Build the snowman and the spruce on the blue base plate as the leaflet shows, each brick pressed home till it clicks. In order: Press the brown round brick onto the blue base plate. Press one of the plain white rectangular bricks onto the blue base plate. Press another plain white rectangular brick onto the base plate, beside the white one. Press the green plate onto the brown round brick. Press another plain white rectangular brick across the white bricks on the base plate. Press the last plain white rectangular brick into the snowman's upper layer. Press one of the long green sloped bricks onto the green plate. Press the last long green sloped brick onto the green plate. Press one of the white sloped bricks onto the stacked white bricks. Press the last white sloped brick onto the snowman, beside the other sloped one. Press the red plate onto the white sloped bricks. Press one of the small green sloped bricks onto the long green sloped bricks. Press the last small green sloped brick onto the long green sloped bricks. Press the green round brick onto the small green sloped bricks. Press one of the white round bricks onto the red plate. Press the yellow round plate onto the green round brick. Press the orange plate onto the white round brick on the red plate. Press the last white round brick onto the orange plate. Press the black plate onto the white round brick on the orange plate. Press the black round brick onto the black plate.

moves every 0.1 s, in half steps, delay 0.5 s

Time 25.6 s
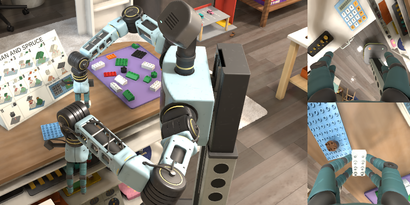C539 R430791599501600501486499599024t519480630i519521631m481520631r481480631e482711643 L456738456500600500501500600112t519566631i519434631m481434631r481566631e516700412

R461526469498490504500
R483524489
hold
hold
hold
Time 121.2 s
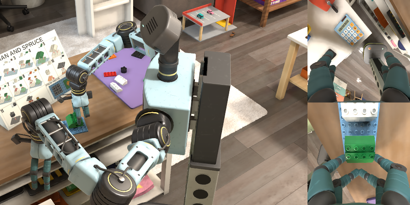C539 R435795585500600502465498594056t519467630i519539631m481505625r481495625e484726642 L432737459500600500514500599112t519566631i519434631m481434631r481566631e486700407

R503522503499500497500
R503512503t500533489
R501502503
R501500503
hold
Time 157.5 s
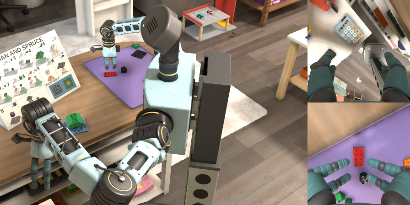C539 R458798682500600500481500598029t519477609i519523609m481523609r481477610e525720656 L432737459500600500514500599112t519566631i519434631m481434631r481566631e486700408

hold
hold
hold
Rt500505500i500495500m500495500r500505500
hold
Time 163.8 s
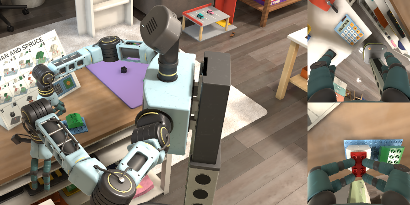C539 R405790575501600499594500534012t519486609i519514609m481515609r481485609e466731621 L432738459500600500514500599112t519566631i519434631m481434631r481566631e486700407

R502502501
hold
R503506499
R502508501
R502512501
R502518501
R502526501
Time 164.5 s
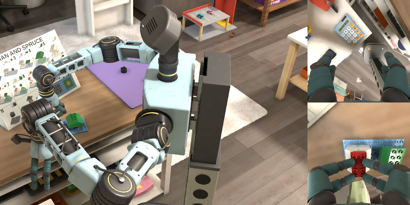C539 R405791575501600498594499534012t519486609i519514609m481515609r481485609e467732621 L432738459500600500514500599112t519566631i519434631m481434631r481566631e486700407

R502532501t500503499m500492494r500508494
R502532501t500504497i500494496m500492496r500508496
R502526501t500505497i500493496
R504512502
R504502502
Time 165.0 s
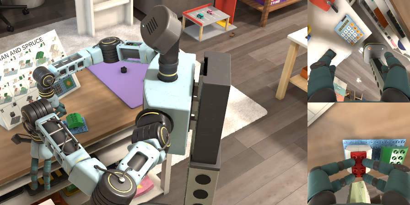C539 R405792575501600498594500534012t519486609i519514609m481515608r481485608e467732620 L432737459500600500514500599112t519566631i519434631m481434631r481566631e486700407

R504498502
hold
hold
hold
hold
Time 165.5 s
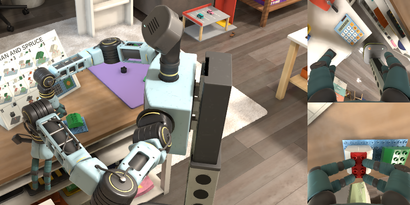C539 R405793575501600498594500534012t519486608i519514608m481516607r481485607e467733620 L432738459500600500514500599112t519566631i519434631m481434631r481566631e486700408

R502500501t500504498i500495497m500494497r500506497
Rt500501499i500498499m500498499r500502499
Rt500499500i500501500m500501500r500499500
Rt500496500i500503500m500503500r500497500
Rt500495500i500506500m500505500r500495500
Ri500505500m500505500r500495500
Rt500497500i500504500m500502500r500498500
Rt500498500i500503500m500501500r500499500
Ri500502500
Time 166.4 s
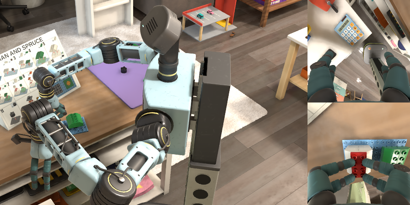C539 R405793575501600498594499534014t519485608i519515609m481516608r481484608e467733620 L432737459500600500514500599112t519566631i519434631m481434631r481566631e486700407

Rt500499501m500501501r500499501
hold
hold
R502482501
R502464501i500500501
R502450501
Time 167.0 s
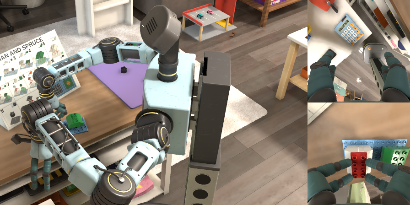C539 R405793575501600498594499534026t519479609i519521609m481521609r481479609e467733620 L432737459500600500514500599112t519566631i519434631m481434631r481566631e486700407

R504446502
R504460502
hold
hold
hold
hold
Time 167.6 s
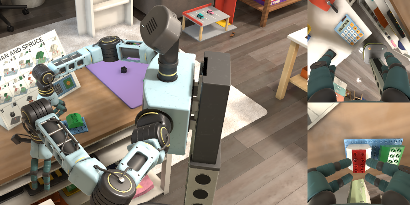C539 R405786574501600498594500534026t519479609i519521609m481521609r481479609e466730621 L432738459500600500514500599112t519566631i519434631m481434631r481566631e486700407

hold
Rt500495507i500505507m500505507r500494507
Rt500482518i500519518m500519518r500481518
Rt500467521i500535521m500535521r500465521
Rt500463514i500535515m500536516r500465516
Rt500475505i500529506m500529506r500471506
Rt500487500
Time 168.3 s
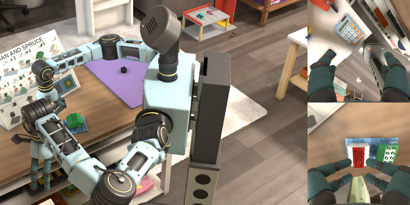C539 R405784575501600498594499534026t519479609i519521610m481521609r481479609e466729621 L432738459500600500514500599112t519566631i519434631m481434631r481566631e486700407

Rt500495499
hold
R507496505t500505500i500494500m500494500r500507500
R527484524500506500500t500513500i500488500m500488500r500513500
R551470549500514500500m500488500r500512500
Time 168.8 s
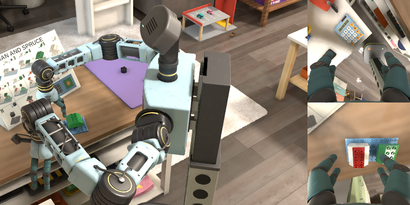C539 R405785575501600498594499534111t519437631i519563631m481563631r481437631e466729621 L432738459500600500514500599112t519566631i519434631m481434631r481566631e486700407

R581464577500522500500t500511500i500490500m500489500r500512500
R605466597500528500500t500512500i500490500m500489500r500512500
R619476610500532500500t500512500i500489500m500488500r500512500
R625486617501534498500t500512500i500490500m500489500r500512500
R629492618501534498500t500512500i500490500m500489500r500512500
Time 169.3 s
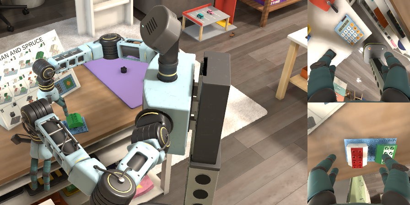C539 R409782579501600498595500530092t519447631i519555632m481554631r481446631e469729625 L432738458500600500514500599112t519566631i519434631m481434631r481566631e486700407

R630496619502534496500t500506500i500489500m500489500r500511500
R630498619502534496500t500505500i500489500m500495500r500505500
R630500619502536496500t500503500i500496500m500495500r500505500
R630500619502536496500t500503500i500495500m500496500
R630498619502536496500t500504499i500495499m500494499r500506499
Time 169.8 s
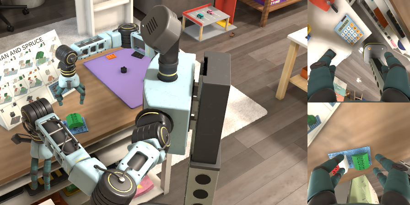C539 R431778600499600498600501509060t519465631i519541632m481539631r481463631e490726646 L432737459500600500514500599112t519566631i519434631m481434631r481566631e486700407

R630498619501534498500t500510498i500484497m500484497r500516497
R629498616501536498500t499500500i500499500m500499500r500499500e666446480
R629498616501536498500t500497500i500502500r500496500
R629500616501536498500t500495501
R629506616501534498500
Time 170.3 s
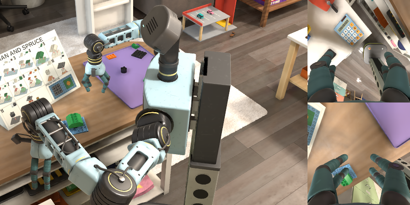C539 R456778623499600499599501486045t519470631i519531631m481531631r481470631e522719656 L432737459500600500514500599112t519566631i519434631m481434631r481566631e486700407

R628512615501534498500
R624530614501534498500e591474442
R618550607503532499500e566480451
R603566592503528499500e542494467
R584576574503522499500
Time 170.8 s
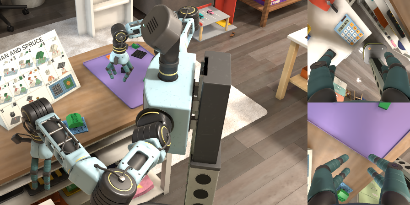C539 R478778644499600499594501465045t518469631i519530631m481530631r481469631e553708649 L432737459500600500514500599112t519566631i519434631m481434631r481566631e486700408

R558570552503516499500
R538560533
R521540517
R510524506
hold
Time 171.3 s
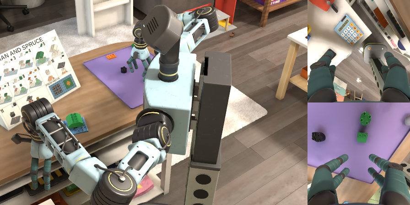C539 R500790665499600499584500446046t518469631i519531631m481531631r481469631e567705640 L432737459500600500514500599112t519566631i519434631m481434631r481566631e486700408

hold
hold
hold
hold
R501500498
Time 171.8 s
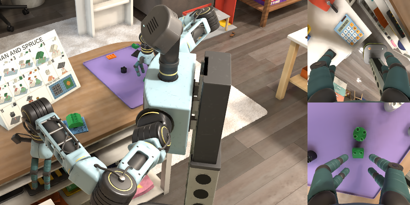C539 R504796668500600500583500444046t518469631i519531631m481531631r481469631e566705641 L432737459500600500514500599112t519566631i519434631m481434631r481566631e486700408

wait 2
R497520497500502500500t500503500i500496500m500495499r500504500
R493538495500504500500t500511498i500483497m500482496r500517497
R495544496t500504499i500494499m500493499r500506500
R496538498t500513497i500481495m500482495r500518495
R501524498t500496501i500507501m500508501r500493501
Ri500508502m500509502r500492502
Rt500493502i500510502
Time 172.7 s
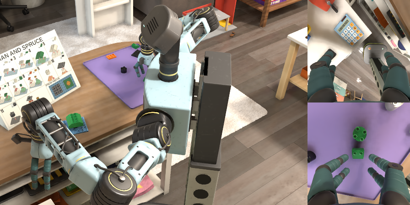C539 R504799668500600500582500443038t518472631i519527631m481526630r481473630e565706642 L432737459500600500514500599112t519566631i519434631m481434631r481566631e486700408

Rt500497501i500505501
Ri500501500
Rt500501500
Rt500507500i500494500m500494500r500506500
Rt500513500i500488500m500488500r500512500
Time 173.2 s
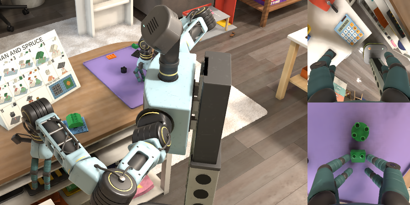C539 R503804667500600500582500442039t518472631i519527631m481526631r481474631e562707644 L432737459500600500514500599112t519566631i519434631m481434631r481566631e486700408

Rt500513500i500488500m500488500r500512500
Rt500504499i500495499m500495499r500506499
Rt500513494i500478491m500482492r500518492
Rt500523488i500463480m500470482r500531482
R500494500t500528485i500457474m500466477r500534477
R500470500t500528485i500458474m500476483r500524483e513498490
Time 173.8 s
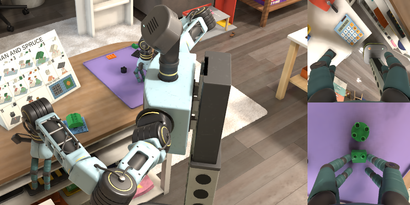C539 R503804667500600500582500442028t518479632i519523632m481519631r481481631e562707644 L432737459500600500514500599112t519566631i519434631m481434631r481566631e486700408

R499442497t500530485i500455472m500475483r500526482e522494483
R488420482500494500500t500529485e525492480
R473410461500488500500
R450410434500480500500
R430416408500472500500
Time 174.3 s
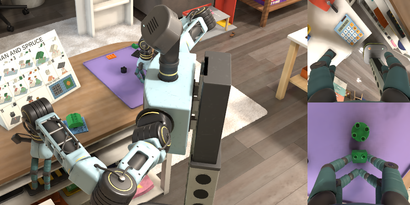C539 R503803667500600500582500442024t518481630i519522631m481505625r481495625e563706644 L432737459500600500514500599112t519566631i519434631m481434631r481566631e486700408

R413434386498466499500e463510528
R403454373498462499500e439522544
R397472367498460499500e414532555
R396486364500458500500
R395494361500458500500
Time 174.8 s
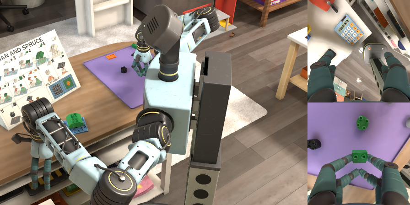C539 R496787659500600501586501449024t518481630i519522631m481505626r481495626e566705641 L432737459500600500514500599112t519566631i519434631m481434631r481566631e486700408

R395498361497458501500
R395498361497458501500
R395498361497458501500
R393498361499458502500e316560500
R393500361499460502500e316552480
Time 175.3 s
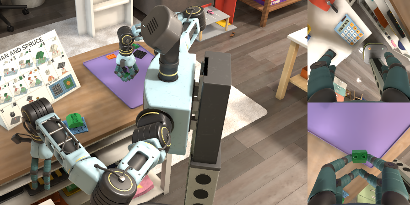C539 R476781634501600501597500474024t518481630i519522631m481505626r481495626e549710651 L432737459500600500514500599112t519566631i519434631m481434631r481566631e486700408

R395500361499460502500
R397504362499460502500
R400506366499460502500
R404512372499462502500
R418516390499466502500
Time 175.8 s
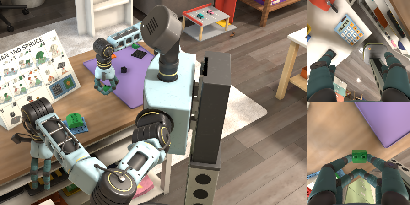C539 R455781608501600500600499502024t518481630i519522631m481505626r481495626e515722655 L432737459500600500514500599112t519566631i519434631m481434631r481566631e486700408

R435520412498474504500
R460524445498482504500
R479526472
R493520491
hold
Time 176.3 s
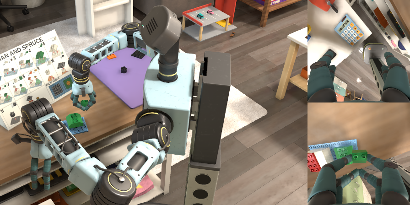C539 R436783583502600501596498527024t518481630i519522631m481505626r481495626e484729641 L432738459500600500514500599112t519566631i519434631m481434631r481566631e486700408

Rt500528486i500455471
hold
hold
hold
hold
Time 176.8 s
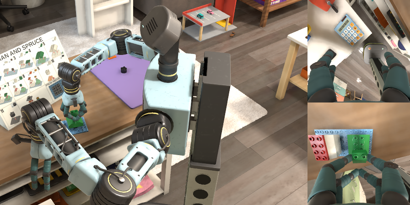C539 R430787575500600500594500535024t518481630i519522631m481505626r481495626e478731635 L432737459500600500514500599112t519566631i519434631m481434631r481566631e486700407

R503500503
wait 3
R500510500502502494500
R498520499506502492500
R499524497506502492500
R500518500
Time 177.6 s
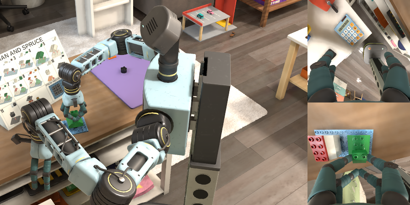C539 R430787576500600500594500535024t518481630i519522631m481505626r481495626e478731636 L432738459500600500514500599112t519566631i519434631m481434631r481566631e486700408

R502512501
hold
R502502501
hold
hold
R502500501
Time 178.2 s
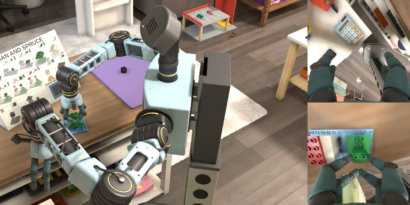C539 R430790575504600503594495534024t518481630i519522631m481505626r481495626e476732633 L432738459500600500514500599112t519566631i519434631m481434631r481566631e486700408

R502502501
R502506501t500528487i500455470
R502508501
R502512501
R502516501
R502522501
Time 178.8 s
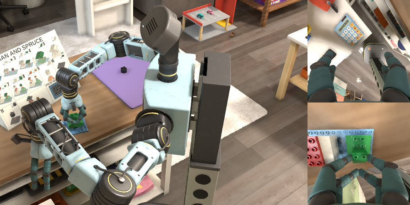C539 R430791575504600503594495534024t518481630i519522631m481505626r481495626e476732633 L432738459500600500514500599112t519566631i519434631m481434631r481566631e486700408

R502528501
R502526501
R502522501t500530485i500456472
R502512501
R501502503
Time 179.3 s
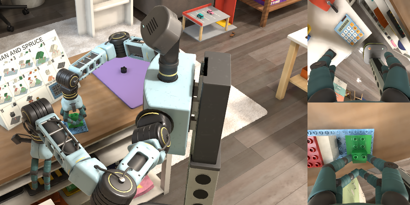C539 R430793575504600503594495534024t518481630i519522631m481505626r481495626e476733633 L432737459500600500514500599112t519566631i519434631m481434631r481566631e486700408

hold
R504502502
R504502502
hold
hold
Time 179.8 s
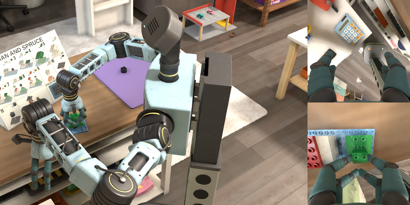C539 R430793575504600504594495534024t518482630i519523631m481505626r481495626e476733632 L432738459500600500514500599112t519566631i519434631m481434631r481566631e486700408

R502500501500500500500
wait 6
Rm500476482r500524481
Rt500521491i500466484m500483488r500517488
Rt500506498i500489497m500497497r500503497
Rt500499500i500501500m500505500r500495500
Rt500497500i500503500m500507501r500493501
Rt500495500i500505500m500510502r500490502
Rt500491501i500508500m500516504r500483504
R502498501i500506500m500516504r500484504
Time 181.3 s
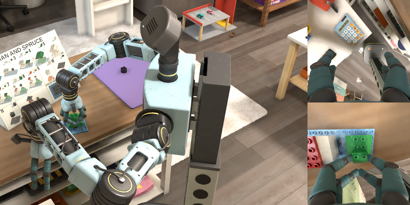C539 R430793575504600503594495534025t518481630i519523631m481506625r481495626e476733633 L432737459500600500514500599112t519566631i519434631m481434631r481566631e486700408

Rt500496501i500500499m500513504r500487504
Ri500498500r500492502
Ri500497500r500496501
hold
hold
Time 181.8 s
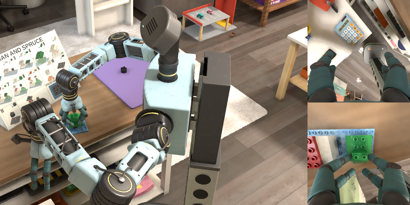C539 R430793575504600503594495534043t518472631i519531631m481523629r481477630e476733633 L432737459500600500514500599112t519566631i519434631m481434631r481566631e486700408

R504474502498500499500
R504448502
R504424502r500501500
R502420501
R502438501
hold
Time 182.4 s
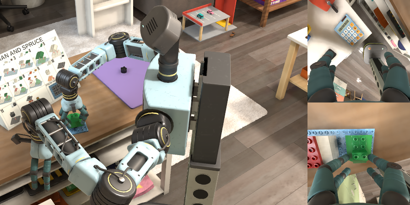C539 R430793575504600503594495534040t518472631i519528631m481528631r481472631e476733633 L432737459500600500514500599112t519566631i519434631m481434631r481566631e486700408

R502484501
hold
hold
hold
hold
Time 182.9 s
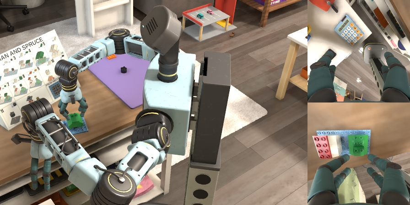C539 R430780575504600502594495534040t518472631i519528631m481528631r481472631e475728634 L432738459500600500514500599112t519566631i519434631m481434631r481566631e486700408

B496497501
B489492502
B480486503
B472481504
B464475506
B458471507
